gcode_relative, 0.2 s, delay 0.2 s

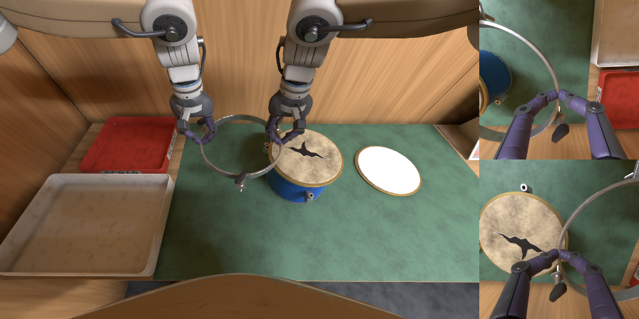R 435 -107 208, 0 0 -100, 0 100 0, 0, tips 0 -7 145, 0 6 145. L 434 106 208, 0 -1 -100, 1 100 -1, 0, tips 0 6 145, 0 -7 146. Base. Head 0 53. Camera 95 3 580, 59 0 -80, 0 -100 0

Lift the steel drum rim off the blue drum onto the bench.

T1 G91 G1 X0.5 Y-2.5 Z-0.4
T2 G91 G1 X0.4 Y-2.5 Z0.1 A0.1 B0.0 C0.0 S0.0
M100 (base) -1.0 5.7 0.0
